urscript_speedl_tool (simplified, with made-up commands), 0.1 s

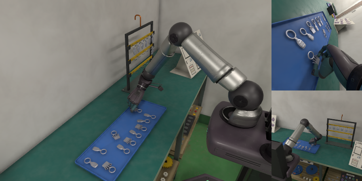R -21 708 898, -28 96 11, -42 -2 -91, 16, tips 17 26 106, 17 68 107, 7 45 63, -10 42 57, -22 41 52. Base. Camera 1496, -1 54 84, 100 1 0

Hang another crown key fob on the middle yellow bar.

speedl(in_tool([-0.043, -0.081, -0.105, -0.30, -0.08, 1.10]), a=5)
rq_move(253)
set_thumb([0.000, 0.000, 0.000])
set_index([0.000, 0.000, 0.000])
set_middle([0.000, 0.000, 0.000])
set_ring([0.000, 0.000, 0.000])
set_little([0.000, 0.000, 0.000])
set_base([0.000, 0.000, 0.00])
